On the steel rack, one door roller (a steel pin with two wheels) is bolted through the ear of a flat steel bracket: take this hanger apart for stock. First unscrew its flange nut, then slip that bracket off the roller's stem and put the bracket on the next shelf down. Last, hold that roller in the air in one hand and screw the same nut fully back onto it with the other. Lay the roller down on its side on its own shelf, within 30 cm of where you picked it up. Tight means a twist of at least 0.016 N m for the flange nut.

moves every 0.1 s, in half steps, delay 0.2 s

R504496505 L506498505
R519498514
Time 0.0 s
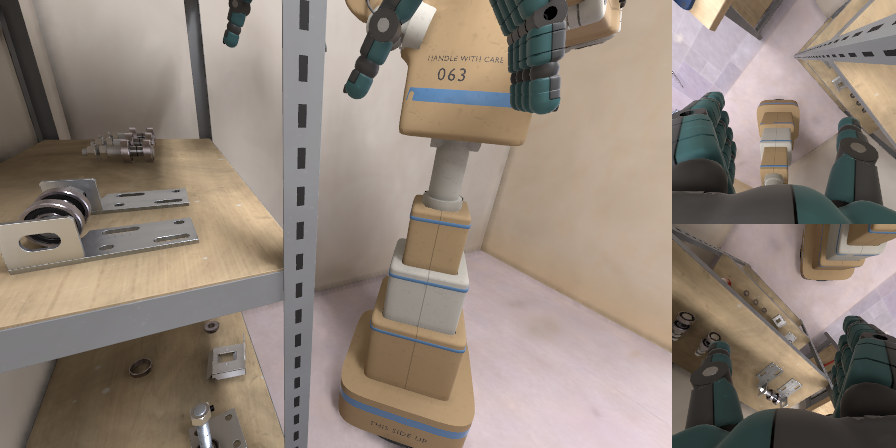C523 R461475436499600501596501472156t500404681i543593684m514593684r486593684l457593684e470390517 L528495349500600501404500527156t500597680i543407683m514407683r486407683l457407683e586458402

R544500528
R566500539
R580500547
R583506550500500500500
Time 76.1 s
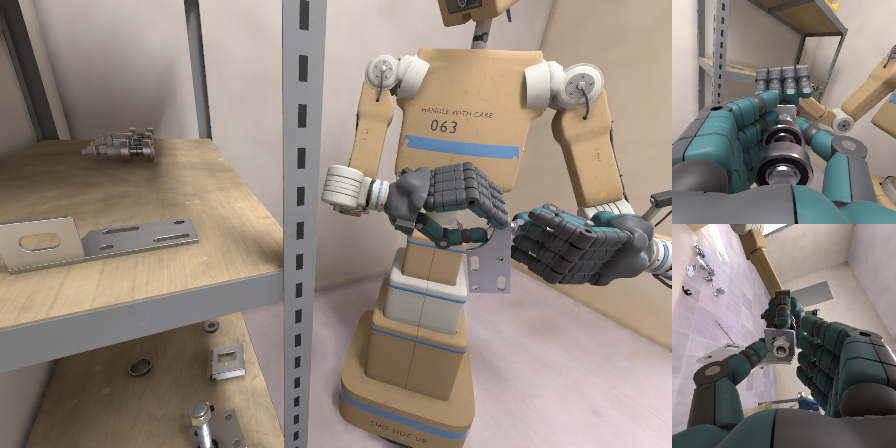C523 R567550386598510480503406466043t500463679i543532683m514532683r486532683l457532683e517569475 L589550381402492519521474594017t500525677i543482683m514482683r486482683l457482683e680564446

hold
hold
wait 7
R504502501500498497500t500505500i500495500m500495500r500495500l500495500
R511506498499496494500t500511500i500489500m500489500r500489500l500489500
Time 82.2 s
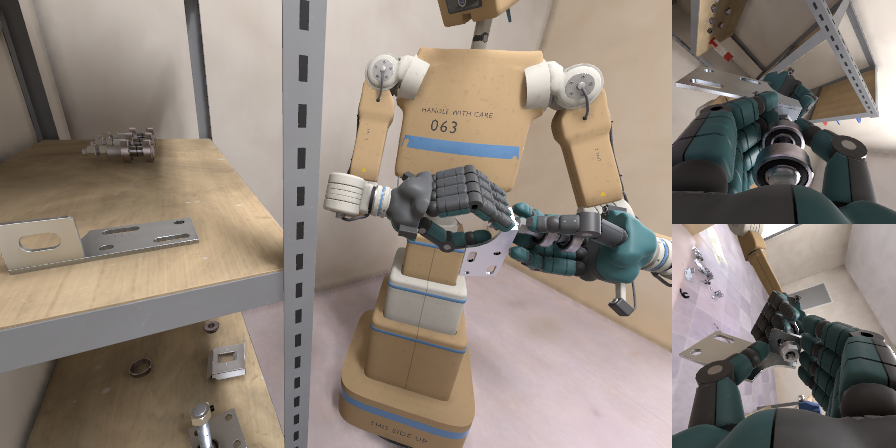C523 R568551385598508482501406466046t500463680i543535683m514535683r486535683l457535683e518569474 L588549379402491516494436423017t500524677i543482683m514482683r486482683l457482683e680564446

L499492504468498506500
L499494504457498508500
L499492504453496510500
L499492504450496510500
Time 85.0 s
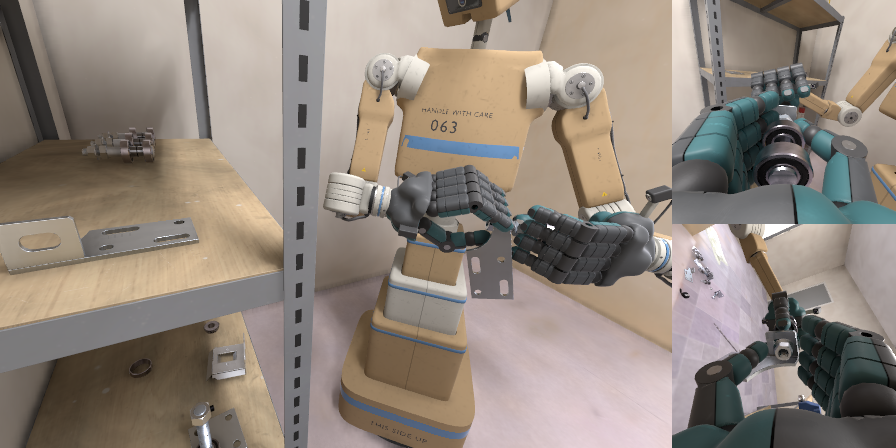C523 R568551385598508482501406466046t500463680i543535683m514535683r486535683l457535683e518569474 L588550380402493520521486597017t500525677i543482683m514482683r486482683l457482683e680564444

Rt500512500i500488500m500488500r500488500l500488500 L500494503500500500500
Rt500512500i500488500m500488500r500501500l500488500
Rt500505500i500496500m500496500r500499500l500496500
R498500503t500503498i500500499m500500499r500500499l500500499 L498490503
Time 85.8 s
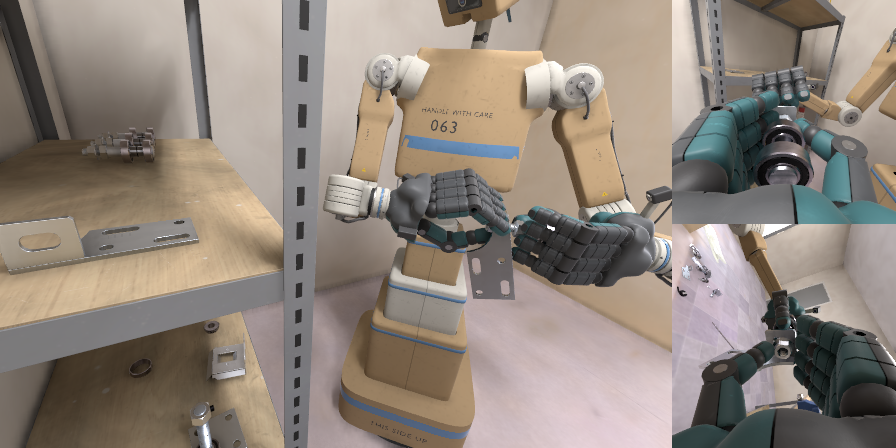C523 R568552385598507481500405467029t500473680i543527683m514527683r486527683l457527683e518569474 L588550380402494520521486597017t500525677i543482683m514482683r486482683l457482683e680564445

Rt500515494i500492498m500492498r500492498l500492498
R497498500503500500500
L500492507500504500500
L498490506514504498500
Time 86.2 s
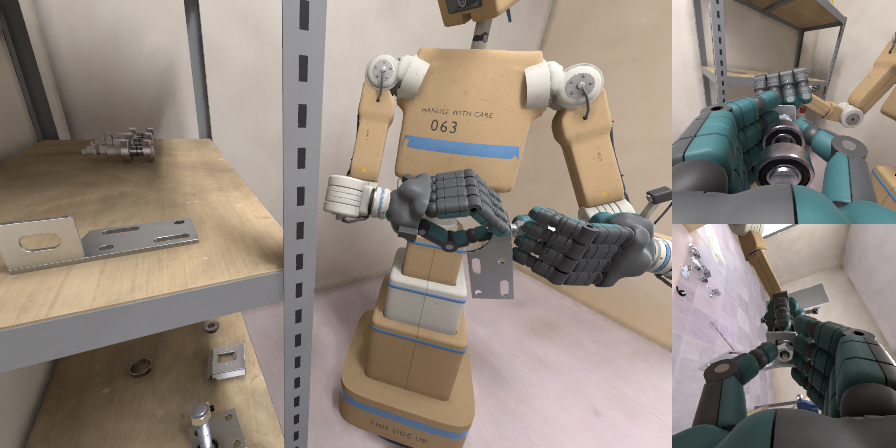C523 R568551385598506481500405468020t500478678i543523682m514523682r486524682l457523682e519569475 L588550380402493519520485597017t500525677i543482683m514482683r486482683l457482683e680564445

L498490506529506494500
L500490507539506492500
L500492507546506489500
Rt500513496i500493499m500493499r500493499l500493499 L500492507553506490500
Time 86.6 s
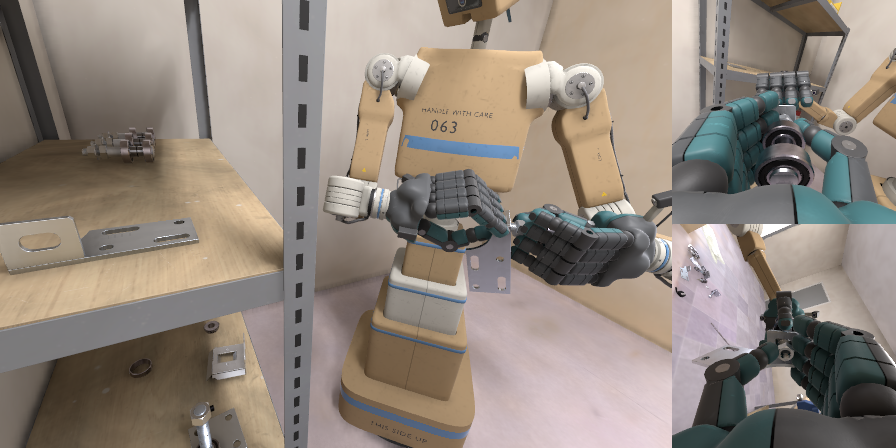C523 R568551385598506481499405467017t500479677i543522682m514522682r486522682l457522682e518569475 L588549380402493519520469593017t500525677i543482683m514482683r486482683l457482683e680564445

Rt500513496 L499492504556508489500
L499492504558508489500
Rt500514495i500493498m500493498r500493498l500493498 L499490504561506488500
Rm500492498r500492498 L498490506564506488500
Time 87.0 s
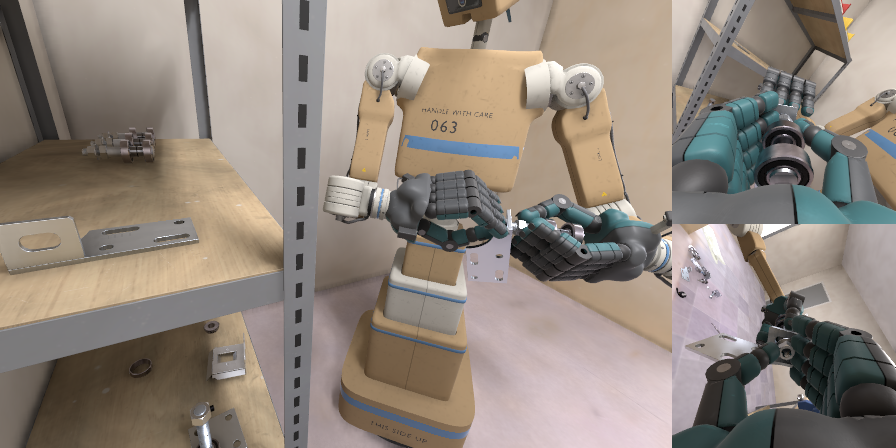C523 R568552385598506481500406467015t500480678i543521683m514521683r486521683l457521683e518569475 L588549380402492519519434573017t500525677i543482683m514482683r486482683l457482683e680564445

R498500503 L498490506567508488500
L499490504568508489500
L498488503568508489500
L498488503567506488500
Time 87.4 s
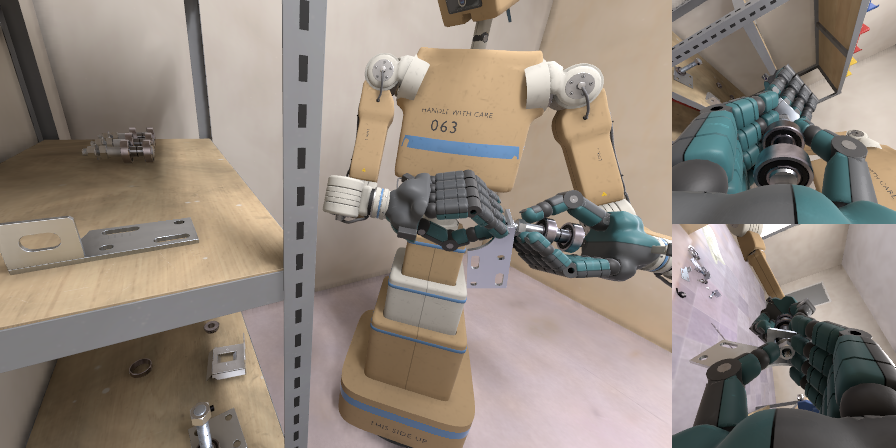C523 R568551385598506481499406467014t500481678i543521683m514521683r486521683l457521683e518569475 L588549380402492519513406532017t500525677i543482683m514482683r486482683l457482683e680564445

Rt500514495i500492498l500492498 L498488503566506489500
L498490503564506491500
Rm500491497r500491497 L499490502563506490500
L497490500560504490500
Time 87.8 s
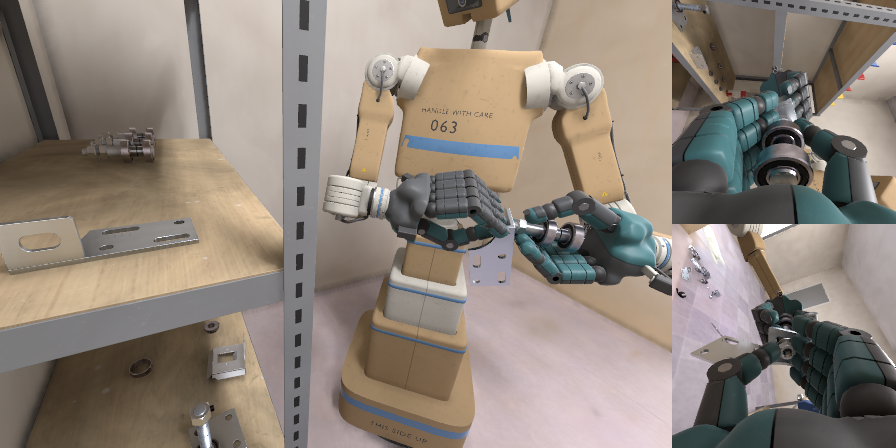C523 R568551385598506481500406467014t500482678i543521683m514521683r486521683l457521683e518569475 L589549380402492518504402482017t500524677i543482683m514482683r486482683l457482683e680564445

L496490502559504492500
L496490502555504494500
L497490500550504493500
L497490500546502492500
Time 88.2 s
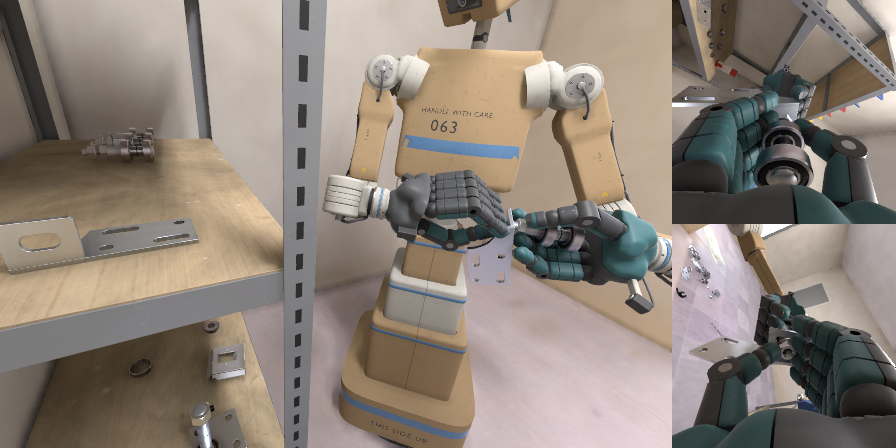C523 R567551385598506481500406467013t500482678i543521683m514521683r486521683l457521683e518569474 L588549379402493518495419441017t500524677i543482683m514482683r486482683l457482683e680564445

R498500503 L497490500539502494500
R496500505 L499490502524500498500
R494500505
R490502507
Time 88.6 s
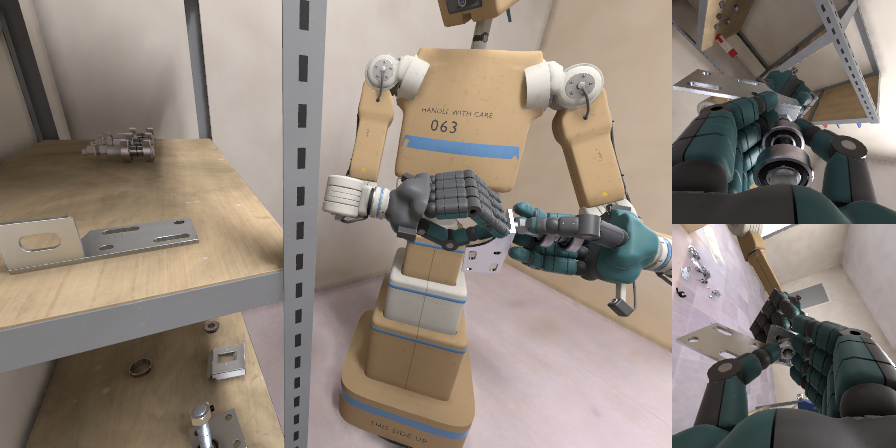C523 R567551385598506481500406467014t500482678i543521683m514521683r486521683l457521683e518569474 L588549379402493518489442419017t500524677i543482683m514482683r486482683l457482683e680564445

R488502506
Rt500510496i500493498l500493498
Rt500507498i500495498m500493497r500493497l500495498
hold
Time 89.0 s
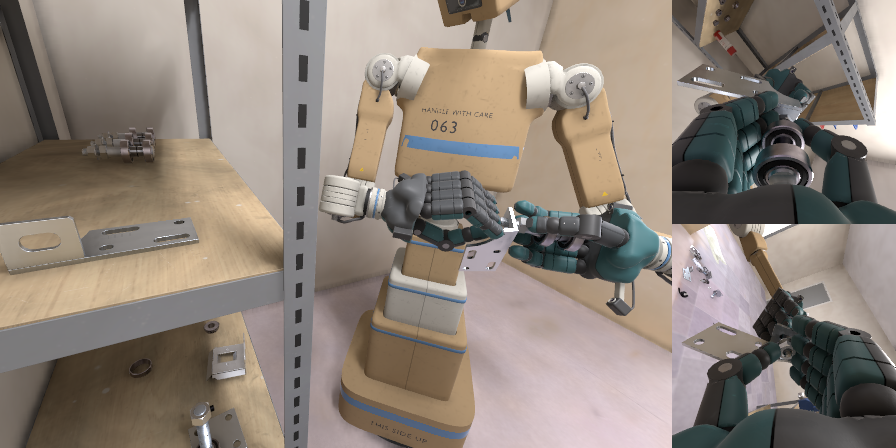C523 R566552385598507481500406466013t500482678i543521683m514521683r486521683l457521683e516569475 L588548379402492518490443418017t500524677i543482683m514482683r486482683l457482683e680564445

Rr500494498 L498494503
R496496505m500494498
R485496506
R474496508
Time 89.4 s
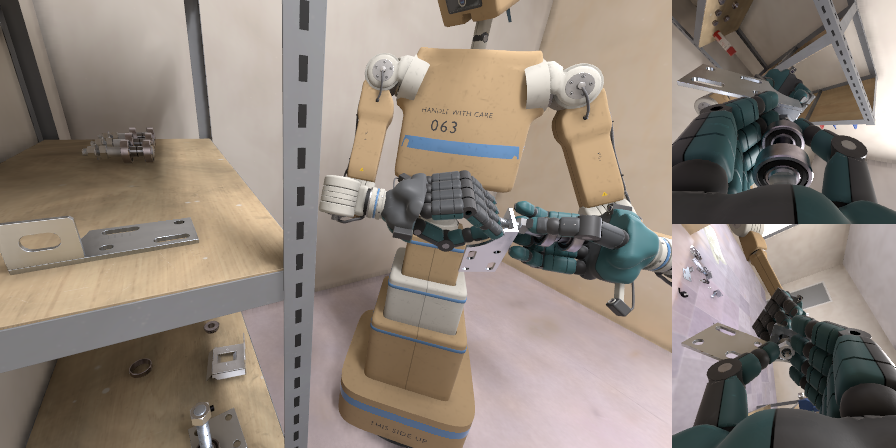C523 R566552385598507481500406466014t500480679i543520683m514520683r486520683l457520683e516569475 L588549379402492517490443418017t500524677i543482683m514482683r486482683l457482683e680564445

R466496509
R459494512499498502500
R440488517500498507500
R422480524500498513500
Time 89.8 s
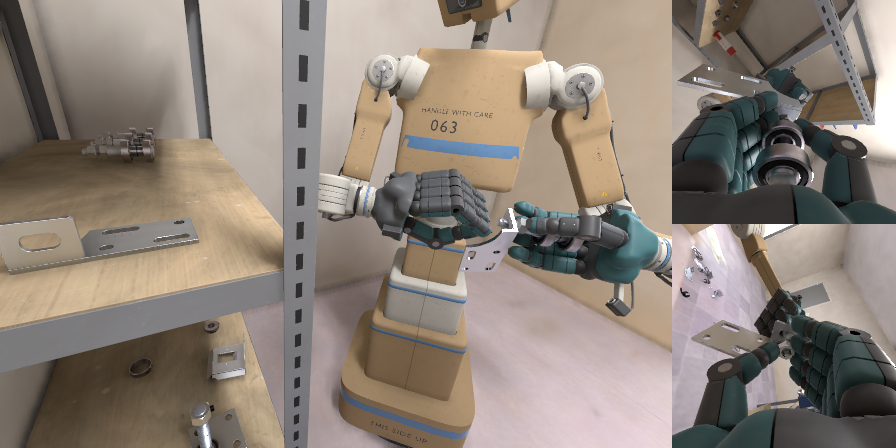C523 R560552386598507481500406466014t500480679i543520683m514520683r486520683l457520683e512568476 L588549379402492517490443418017t500524677i543482683m514482683r486482683l457482683e680564445

R415466536501498526500
R415456546501496538500t500511496i500494498m500493498r500494498l500494498
R421454558504494548500t500513495i500493498m500492497r500493498
R429460564506494549500t500515494r500492497l500493498
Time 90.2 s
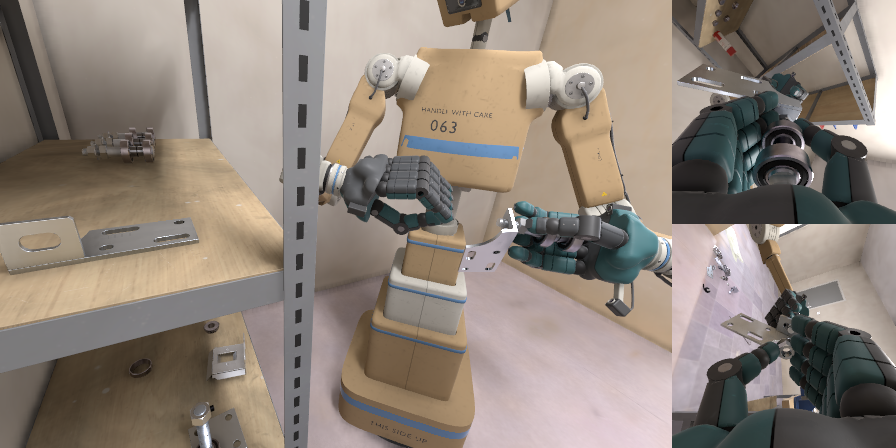C523 R543547392596522483515407466014t500480679i543520683m514520683r486520683l457520683e494564478 L588549379402492517490443418017t500524677i543482683m514482683r486482683l457482683e680564445

R430468573507492548500
R429478582508488543500t500515494i500492498m500491497r500491497l500492498
R427486588511484536500
R430490590512482527500
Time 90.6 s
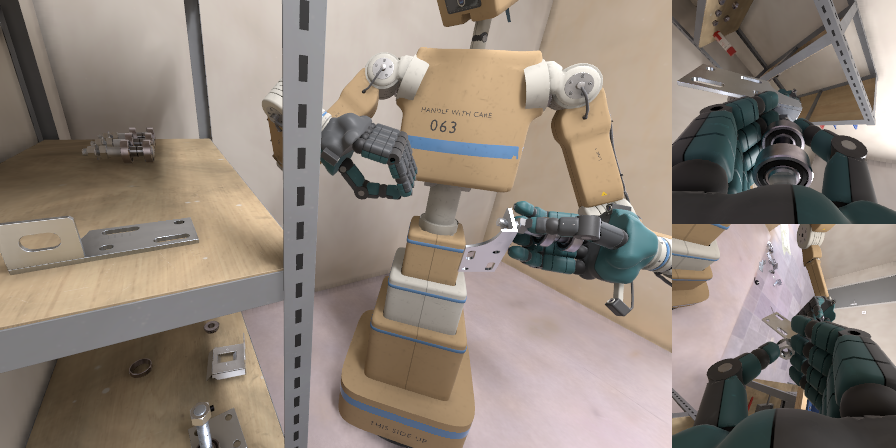C523 R527540406583555490548420463014t500481678i543520683m514520683r486520683l457520683e471549481 L588549379402492517490443418017t500524677i543482683m514482683r486482683l457482683e680564445

R430492590514480518500
R430490590516478512500
R424486585517480508500
R418482579518486506500
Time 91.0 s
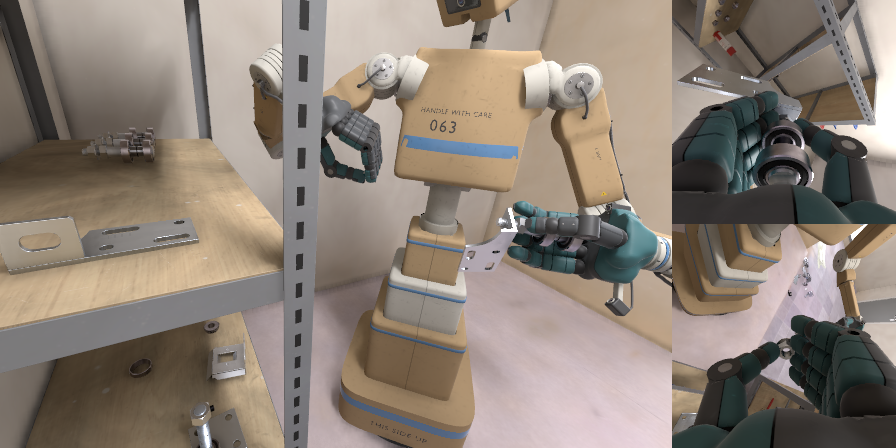C523 R511538425572569505566434465014t500481678i543520683m514520683r486520683l457520683e455533491 L588549379402492517490443418017t500524677i543482683m514482683r486482683l457482683e680564445

R408482566516494505500
R400484553514502508500
R395490533510510517500
R391494515505518526500
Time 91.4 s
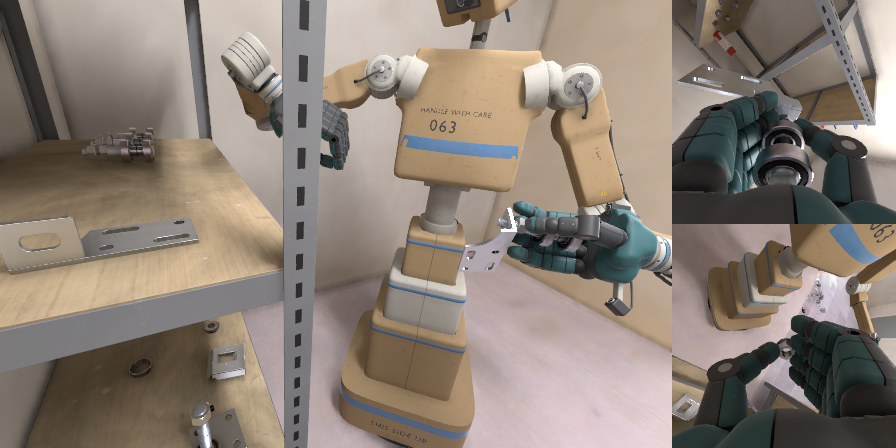C523 R493534441569570518571441462014t500481678i543520683m514520683r486520683l457520683e445516505 L588549379402492517490443418017t500524677i543482683m514482683r486482683l457482683e680564445

R390498503503524532500
R388502499502526537500
R390502497500526540500
R390500497497524540500
